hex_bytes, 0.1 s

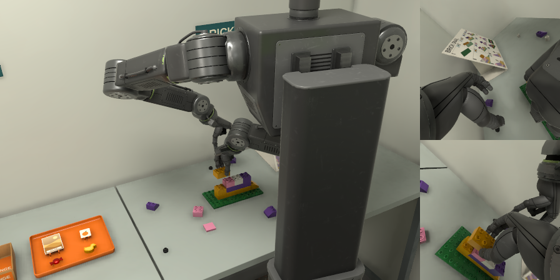R 22 704 1135, 1 100 0, -44 0 90, 26, tips 13 18 104, 20 56 106, 4 57 105, -8 34 48, -18 34 44. L 28 664 1246, 1 100 1, -82 1 -57, 55, tips 12 -5 104, 19 -73 105, 5 -73 105, -8 -34 56, -18 -33 50. Base. Camera 817, -2 46 89, 100 3 0

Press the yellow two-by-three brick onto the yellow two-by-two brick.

82980B859800800800DCE8008008008008008008008008008008008008008008008008008008008008004F9800800800800800800800800800800800800800800800800800800
